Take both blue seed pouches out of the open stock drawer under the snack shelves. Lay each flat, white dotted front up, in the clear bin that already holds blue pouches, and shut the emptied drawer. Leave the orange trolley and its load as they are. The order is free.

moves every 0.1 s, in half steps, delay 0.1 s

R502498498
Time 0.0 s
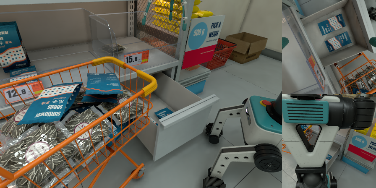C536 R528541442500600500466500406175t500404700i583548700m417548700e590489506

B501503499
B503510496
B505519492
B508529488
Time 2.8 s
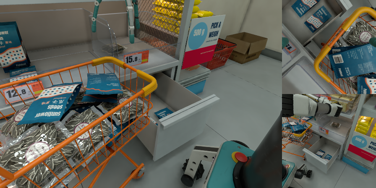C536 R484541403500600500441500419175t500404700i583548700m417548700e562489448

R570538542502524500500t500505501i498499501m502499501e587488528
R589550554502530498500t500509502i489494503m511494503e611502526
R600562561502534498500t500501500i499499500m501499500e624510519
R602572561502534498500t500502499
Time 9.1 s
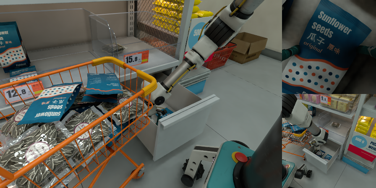C536 R517681418502600501418502443116t500434699i555532700m445533700e577539414

Rt500505500i496497500
Ri496497500m505496500
Rt500506500
R500490500i495497500
R500478500
R504452504t500506500i495496500m505496500
R511422507e543462558
R517394511500496500500e557448575
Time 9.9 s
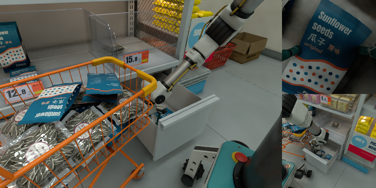C536 R517679418502600501418502443114t500435699i554532700m446532700e579538416

R525374510500490500500t500506500i495496500m505496500e566436582
R531368509498482500500e568430580
R535364507498474500500e565424574
R537364507496470498500
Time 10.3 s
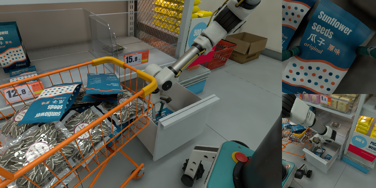C536 R521660420502600502420502440112t500437699i553532700m446532700e590529429

R539364505496466498500t500505501i497497500m504497500
R537364505496466498500t500504501i498497500m503497500
R539366505496464498500i498498500m502497500
R537366505496466498500t500505500i496497500m504496500
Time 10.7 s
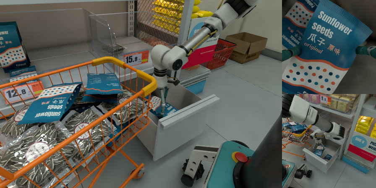C536 R527639421501600500432501426113t500436700i553532700m446532700e600516439

R537366505496466498500t500507500i495496500m506495500
R537366505494466499500i494496500
R537366505496464498500
R535376505496468498500t500505500i496496500e547420526
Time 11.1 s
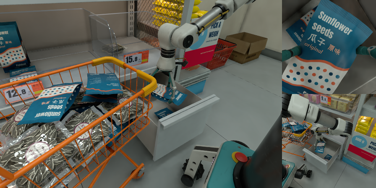C536 R532617422502600498448499415112t500437699i553532699m446532699e610502446

R530394503496472498500t500504500i497497500m504497500e538432519
R522422502498480498500i498497500m503497500e527450512
Rt500503500i499498500m502498500
hold
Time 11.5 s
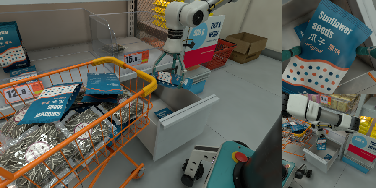C536 R537601423502600497461498408112t500437699i553532699m446532699e617491449

R502492498
Rt500506500i495496500m505496500
R500496498500500500500t500507500m506495500
Ri494496500
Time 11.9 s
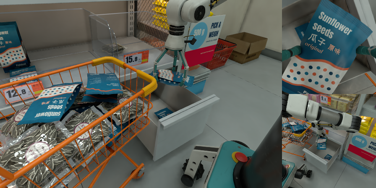C536 R538597423503600496464498407114t500436699i554532699m446533699e618489449

Ri495496501
Rt500505501i496497501m504496501
R500498498t500504501i498497501m503497501
Ri498498500
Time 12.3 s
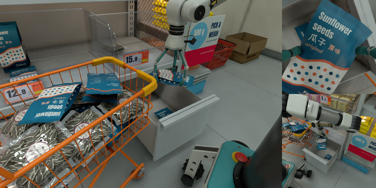C536 R538597423503600496464497407112t500437699i553532700m446532699e618489449

Rt500505500i496497500m505496500
Rt500507500i494496500m507495500
Ri494495500
hold
Rt500505500i496496500m505496500
Ri497497500m504496500
Rt500504500i498498500m503497500
Rt500503500i499498500
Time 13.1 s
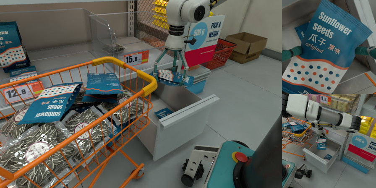C536 R538598423503600496464497407111t500437699i552531700m447532699e617489449

R498492498m502498500
R488474501502492502500i499498500
R476448502502484502500t500505500i497497500m503497500
R462414505504474504500i496497500m505496500
R451388508506466503500t500506500i495496500m506495500
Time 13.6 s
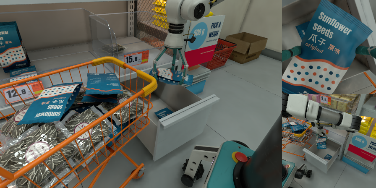C536 R537595423503600497468498405113t500437699i554532699m446533699e617489450

R443372509508462503500m505496500
R439366510508460503500t500504500i497497500m504496500
R430368504511458505500i498498500m503497500e451468518
R422374501512458505500i499498500
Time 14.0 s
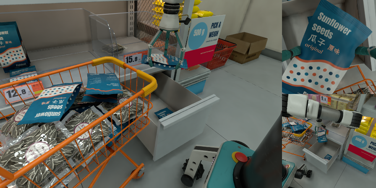C536 R528576425501600501487501401112t500437699i553532699m446532699e613484452

R405386493517458507500t500503500m502497500
R392402484519460506500
R381420475523462506500m502497501
R373438469525466508500
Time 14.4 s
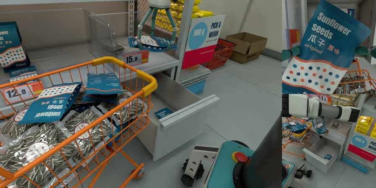C536 R513557425496600508510509401113t500436699i553532699m446533699e600481455

R366456462527468508500
R362470458527472508500e356510479
R359482455527474510500t500505501i497497501m505496500e357510469
R361490452527476510500t500506501e362508460
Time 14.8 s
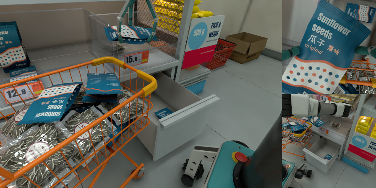C536 R492549421490597521528523407114t500436699i553532699m445533700e577483453

R361494450529476511500i496496500
R361496452529476511500t500507500i495496500m506495500
R361502456529476511500i494495500m507495500
R364510466531476513500i495496500m506495500
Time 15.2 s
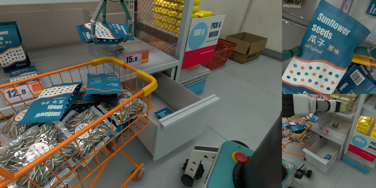C536 R468548415482592533539538416111t500437700i552531699m446533699e554484446

R377530493534480517500t500504500i497497500m504496500
R396552524536484519500i498498500
R421576557530490517500t500503500i499498500m503497500
R441590582521494512500t500503500i499498500m502497500
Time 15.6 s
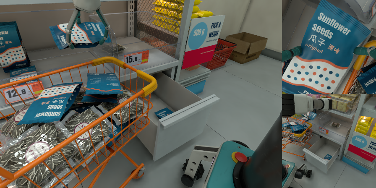C536 R446552414471584547544555429111t500438699i552532699m447532699e539486437

R450596593504498504500i499498500e508526495
R450598595491498495500t500503500
R450602589481500490500i499498500
R453608577475500486500
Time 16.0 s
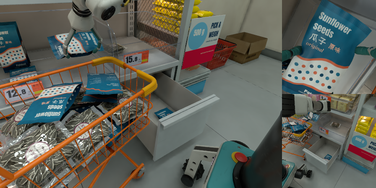C536 R436567428468580551544560434113t500437699i553532699m446533699e538491435

R468616551474500484500m502497500
R484616526477500486500
R497598506481500490500
R502572500487500493500t500503500i499498500
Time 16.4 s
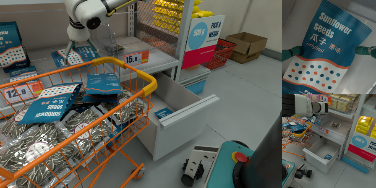C536 R431586437475588540549547426113t500437699i553533699m446533699e535496430

R500538500492500497500t500498501i503500501m498499501
R500514500t500490501i510504501m491503501
R496496502t500486500i514506500m487506500
R496490504t500488500i513506500m488505500
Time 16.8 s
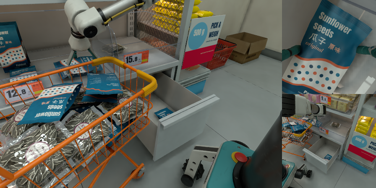C536 R431596437478591534550540423122t500432700i557534700m442535700e533499426

R491490513506500503500i507504499
R484490524513500509500t500498500i502501500m498501500
R474490541521500514500
R463490556528500518500
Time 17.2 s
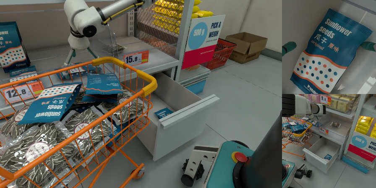C536 R429595439477590536549543424147t500420700i569540700m431540700e533499426

R456490566530500519500e482510476
R452490573528500520500
R451490575526500518500
R451492575521500514500
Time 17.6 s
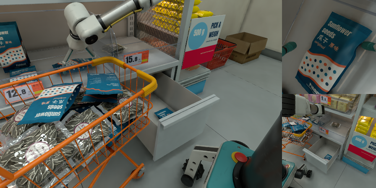C536 R422593450468581549544558432146t500421700i569540700m431540700e531501423

R458494564519498512500
R464494551515498509500
R479494532
R489494515504500504500
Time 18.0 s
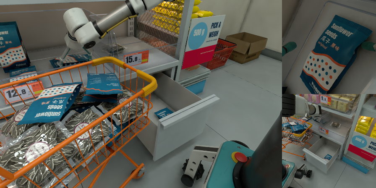C536 R414592462463573557540568439146t500421700i569540700m431540700e526503417

hold
hold
hold
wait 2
R504496500
